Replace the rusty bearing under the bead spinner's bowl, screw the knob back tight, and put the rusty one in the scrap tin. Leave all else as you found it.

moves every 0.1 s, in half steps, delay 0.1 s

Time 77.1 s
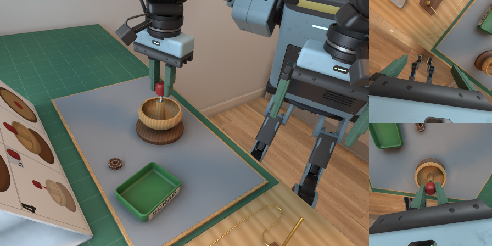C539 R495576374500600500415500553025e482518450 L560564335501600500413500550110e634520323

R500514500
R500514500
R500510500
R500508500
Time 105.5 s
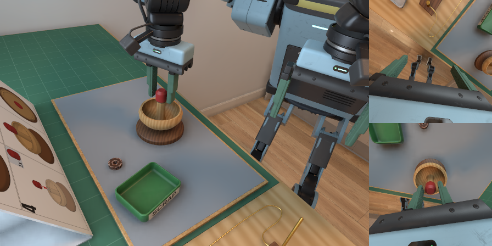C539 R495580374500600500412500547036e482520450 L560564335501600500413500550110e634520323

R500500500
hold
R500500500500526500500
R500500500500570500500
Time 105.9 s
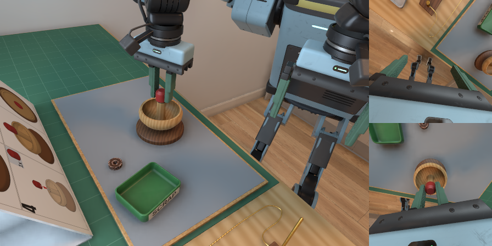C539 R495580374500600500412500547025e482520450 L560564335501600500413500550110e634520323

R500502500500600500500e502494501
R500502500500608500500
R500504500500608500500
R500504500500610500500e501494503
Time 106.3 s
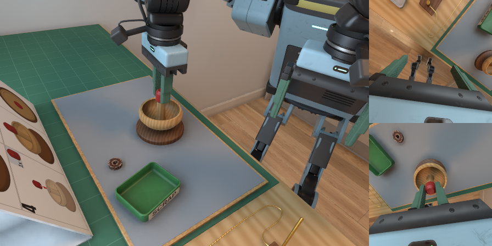C539 R495580374500600500450500587025e482518450 L560564335501600500413500550110e634520323

R500504500500610500500
R499506502498610499500
R499506502498610499500
R500506500500610500500e503494499
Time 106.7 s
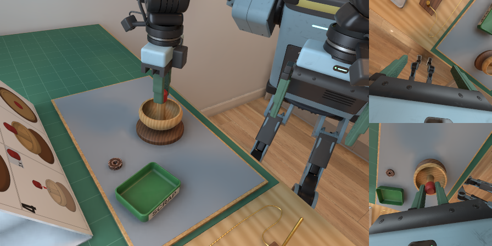C539 R495580374500600500540500591025e483516450 L560564335501600500413500550110e634520323

R500506500500610500500
R500506500498610499500
R500508500500608500500
R500508500500610500500e503492499
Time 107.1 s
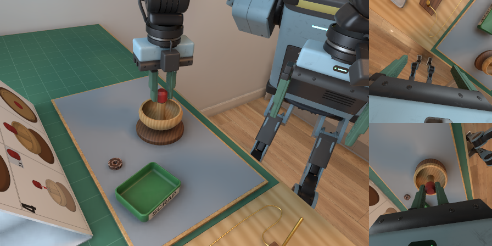C539 R495580374500600500591500541025e484513450 L560564335501600500413500550110e634520323

R500510500498610499500e502494501
R500510500498610499500e504492497
R502512501500610500500e504492497
R502512501501608498500e505488498
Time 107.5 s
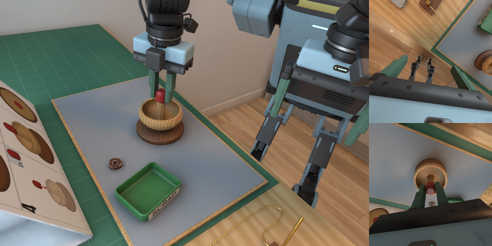C539 R495580374500600500592500460025e485511449 L560564335501600500413500550110e634520323

R502512501499608497500e506488496
R502514501499610497500e506488496
R502514501499610497500e507488495
R502514501501610498500e508486493
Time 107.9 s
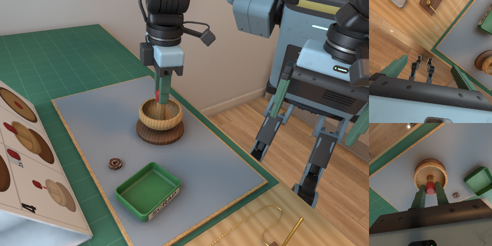C539 R495580374499600500532500405025e487507449 L560564335501600500413500550110e634520323

R503514499501610498500e508486493
R503514499501608498500
R500514500499590497500
R500514500500558500500
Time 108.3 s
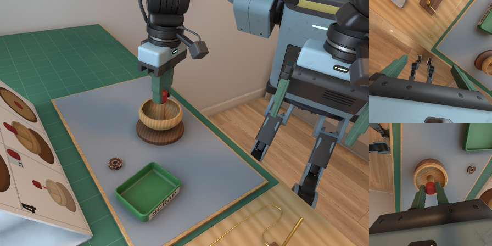C539 R495580374500600500443500418026e489503447 L560564336501600500413500550110e634520323

R500512500500532500500
hold
hold
R499510502501500498521
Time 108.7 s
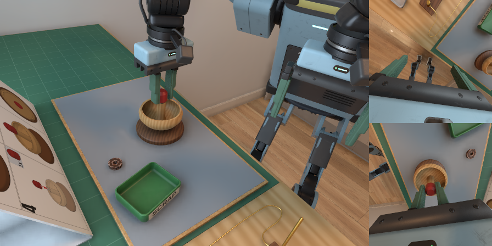C539 R495581374499600500422499437025e490502447 L560564335501600500413500550110e634520323

hold
hold
hold
R500498500
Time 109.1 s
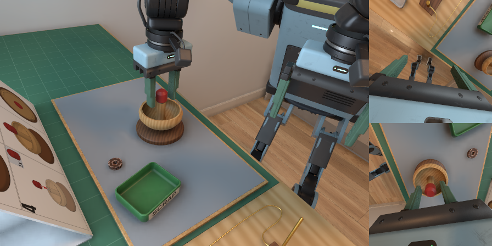C539 R495582374500600500422500437046e490502447 L560564335501600500413500550110e634520323

R500488500
R500472500
R500450500
R499436497
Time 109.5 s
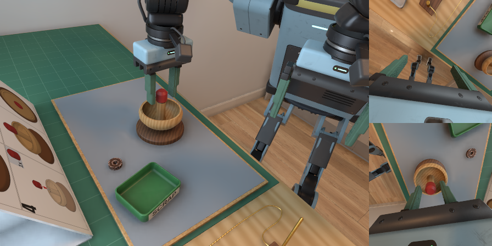C539 R495579374500600500422500437046e490501448 L560564335501600500413500550110e634520323

R490446484
R478474467
R465508448e500516449
R455536432e492542434
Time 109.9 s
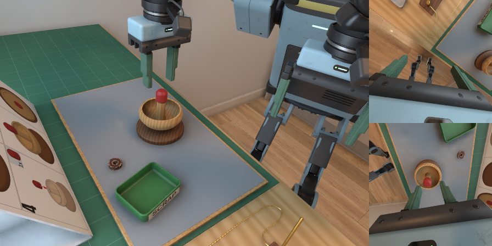C539 R494569372500600500422500437046e492498446 L560564336501600500413500550110e634520323

R450550425e489560426
R450554425e489574426
R451556427e495576427
R453560435e502574430
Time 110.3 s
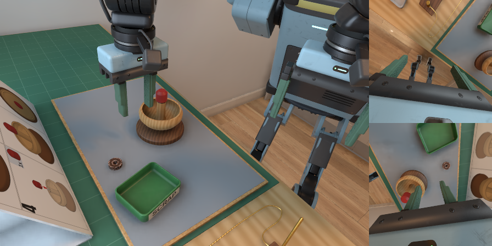C539 R484576357500600500422501437046e490510430 L560564335501600500413500550110e634520323

R464564450e506562445
R477566469e500560467
R489550486e497542483
R495534496e497524496
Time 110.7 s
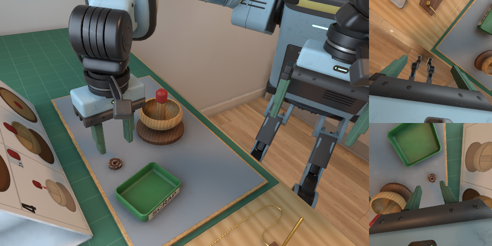C539 R474591344500600500422500437046e491525418 L560564335501600500413500550110e634519323

R500516500
R500508500500502500500
hold
hold
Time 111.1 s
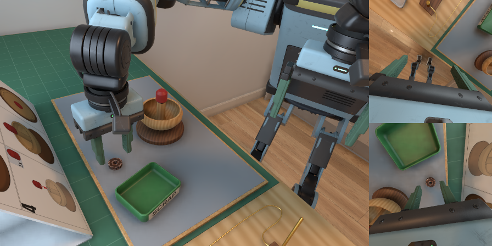C539 R474596344500600500422500437046e491528418 L560564335501600500413500550110e634520323

hold
R500506500
R499514502
R499524502
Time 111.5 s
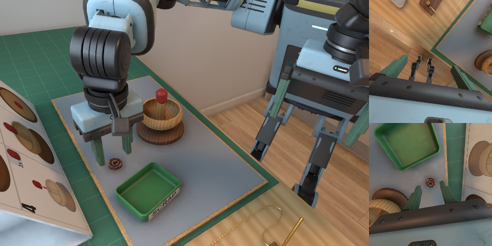C539 R474596343500600500422500438046e491528417 L560564335501600500413500550110e634520323

R500526500
R500520500
R500510500
R500504500
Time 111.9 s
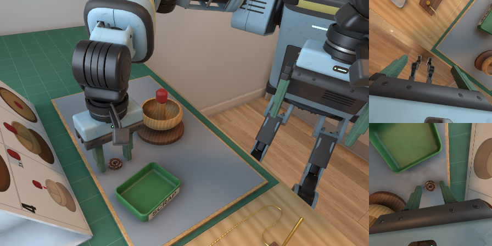C539 R474601344500600500422500438046e491531417 L560564335501600500413500550110e634520323

R500504500
hold
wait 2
R500498500500500500460
R500500500500500500460
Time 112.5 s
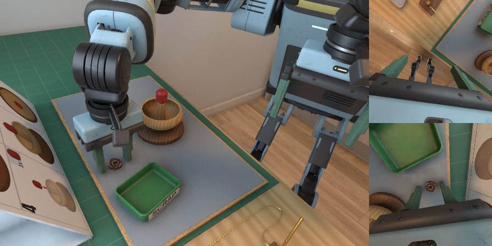C539 R474602344500600500422500438046e491531417 L560564335501600500413500550110e634520323

R500500500500500500460
R500500500500500500469
hold
hold
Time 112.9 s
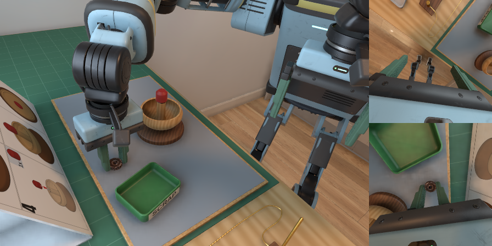C539 R474602344500600500422500438027e491531417 L560564335501600500413500550110e634520323

R500494500
R500482500
R507470495e499496502
R519460484e500514496 Le500500500
R524464478e500540491 Le498502499
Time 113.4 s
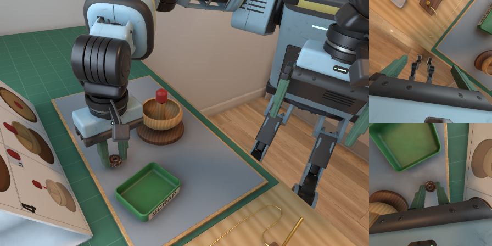C539 R474598343500600500422500438027e491530417 L560564335501600500413500550110e634520323

R523478480e502556492
R511492490e501544498
R503500499500500500500
hold
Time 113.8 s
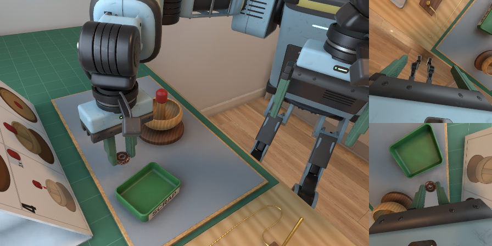C539 R479593339500600500422500437027e491539415 L560564335501600500413500550110e634520323

hold
hold
hold
R507500495496500498500
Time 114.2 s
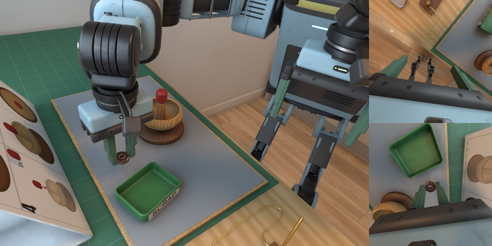C539 R479593339500600500422500437027e491539415 L560564335501600500413500550110e634520323

R512498488492500494500
R523496480487500489500e497492505
R532496471485500486500e500486500
R537494465481500484500e499490502
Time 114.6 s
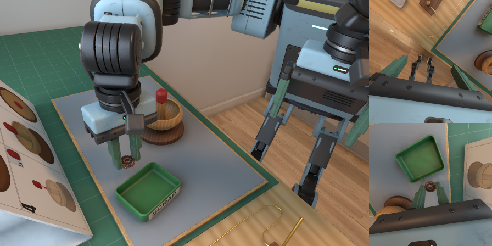C539 R483592336505600493422500437027e490539416 L560564335501600500413500550110e634520323

R540494464477500482500e496496505
R535500468481500484500e497496505
R528510474484500488500
R518524482490500493500
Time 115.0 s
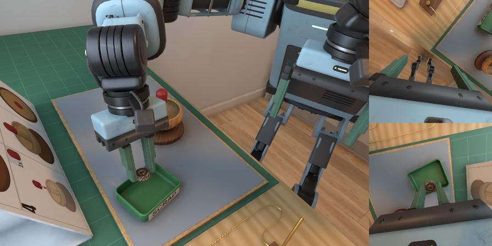C539 R491592329517596479422500438027e490537417 L560564335501600500413500550110e634520323

R509534491495500496500
R504534497e501508498
R500528500498500499500e500498500
R498516499
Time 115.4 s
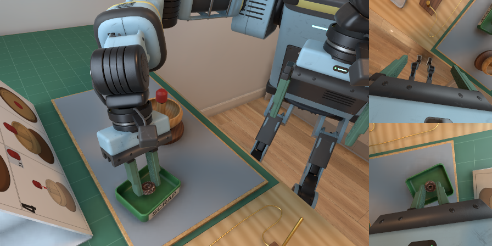C539 R492599327520595475422500437027e490540416 L560564335501600500413500550110e634520323

R500510500
hold
hold
R499506502502500501510
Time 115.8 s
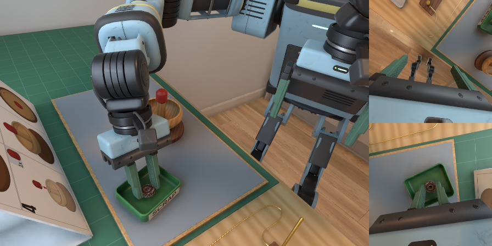C539 R492600327520595475422500438027e490540417 L560564335501600500413500550110e634520323

hold
R500502500
hold
R500490500
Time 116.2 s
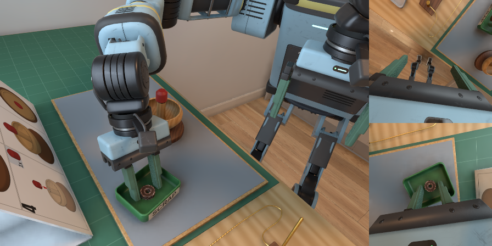C539 R492601327519595475422500438037e490540416 L560564335501600500413500550110e634520323

R500474500
R501452503
R501430507
R500416518
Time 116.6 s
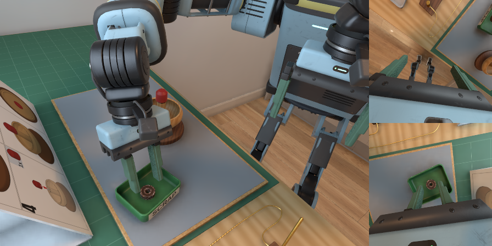C539 R492593327519595475422500438037e490537417 L560564335501600500413500550110e634520323

R500410527
R501412534
R502414538e489470537
R501426534e492474530
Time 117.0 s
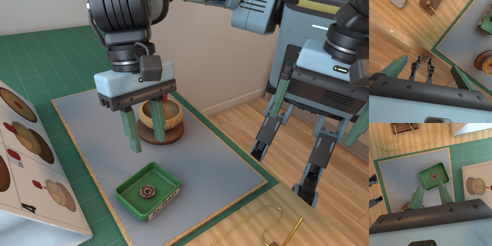C539 R493574333519595475422499438037e488528423 L560564335501600500413500550110e634520323

R500444524e497478521
R500466513
R501488507
hold
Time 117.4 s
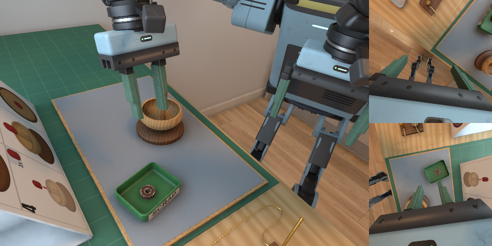C539 R493563338519595475422500438037e487523427 L560564335501600500413500550110e634520323

hold
hold
hold
hold
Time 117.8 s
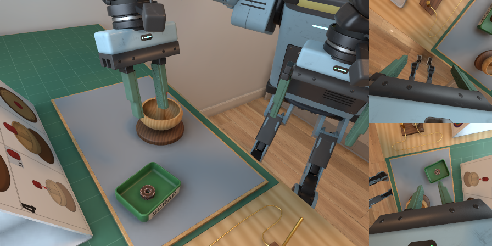C539 R493563338519595475422500438037e487523428 L560564335501600500413500550110e634520323

hold
hold
hold
hold
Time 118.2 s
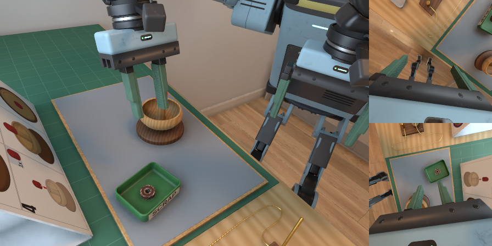C539 R493563338519595475422500438037e487523428 L560564335501600500413500550110e634520323

done
